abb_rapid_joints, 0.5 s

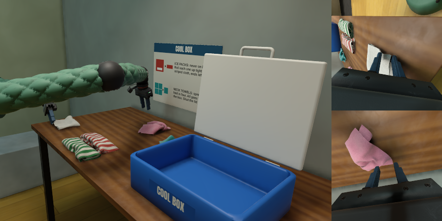R joints 106 39 -110 78 -83 73 -137, 978 -294 133, 21 0 -98, 10 99 2, 39. L joints 82 62 -92 123 115 -51 37, 602 134 28, -14 -69 -71, 14 69 -71, 28. Torso joints 531. Camera -76 -1317 525, 74 61 -27, 64 -77 3
T_ROB_R: MoveAbsJ [106.5,38.9,-110.3,77.6,-83.1,73.1,-136.7], vmax, fine, tool0;
T_ROB_R: g_MoveTo 39.1;
T_ROB_L: MoveAbsJ [81.6,61.6,-92.2,123.3,115.3,-51.5,37.0], vmax, fine, tool0;
T_ROB_L: g_MoveTo 28.5;
Set_torso [530.8];

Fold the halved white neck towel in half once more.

T_ROB_L: MoveAbsJ [81.6,60.8,-92.2,123.5,114.7,-51.0,38.1], vmax, fine, tool0;
